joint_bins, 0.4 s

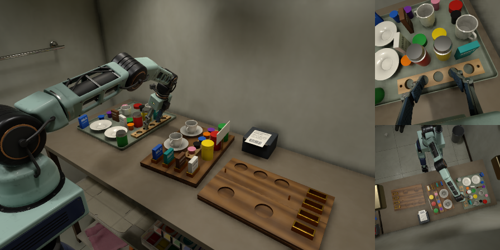R joints -2 80 28 41 -3 58 -81, 699 255 816, 0 42 -91, 100 0 -1, 79. Torso joints 386. Base. Camera -110 -559 1424, 71 52 -49, 58 -81 -1

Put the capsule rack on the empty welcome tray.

127 131 128 124 128 129 127 105 128 128 128 128
